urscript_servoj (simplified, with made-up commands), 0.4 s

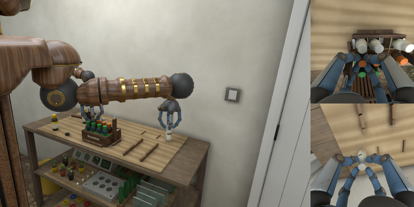R joints 52 94 -101 85 95 -79 2, 760 -385 962, 0 0 -100, 86 51 0, 36, tips 0 -27 179, 28 0 179, 0 28 179, -28 0 179. L joints 38 99 -102 122 -89 70 38, 553 71 969, 1 -8 -100, 71 -70 6, 20, tips 0 19 177, 20 0 178, 0 -20 178, -19 0 178. Torso joints 323. Base. Camera -371 -839 1497, 85 42 -30, 46 -89 5
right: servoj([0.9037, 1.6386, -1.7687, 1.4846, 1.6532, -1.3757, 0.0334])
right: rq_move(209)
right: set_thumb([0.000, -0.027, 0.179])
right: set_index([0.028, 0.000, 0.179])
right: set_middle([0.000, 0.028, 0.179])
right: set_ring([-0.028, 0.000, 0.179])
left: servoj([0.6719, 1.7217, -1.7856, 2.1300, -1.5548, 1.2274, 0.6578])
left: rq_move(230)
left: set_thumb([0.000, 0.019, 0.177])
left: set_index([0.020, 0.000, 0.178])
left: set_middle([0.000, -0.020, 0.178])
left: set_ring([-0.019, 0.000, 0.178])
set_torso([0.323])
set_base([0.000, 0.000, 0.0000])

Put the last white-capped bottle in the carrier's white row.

right: servoj([0.9031, 1.6382, -1.7689, 1.4833, 1.6532, -1.3759, 0.0328])
right: rq_move(247)
right: set_thumb([0.000, -0.015, 0.178])
right: set_index([0.017, 0.000, 0.179])
right: set_middle([0.000, 0.017, 0.179])
right: set_ring([-0.017, 0.000, 0.178])
left: servoj([0.6716, 1.7219, -1.7853, 2.1291, -1.5539, 1.2278, 0.6570])
left: rq_move(224)
left: set_thumb([0.000, 0.021, 0.177])
left: set_index([0.023, 0.000, 0.178])
left: set_middle([0.000, -0.023, 0.178])
left: set_ring([-0.022, 0.000, 0.178])
set_base([0.000, 0.000, 0.0002])
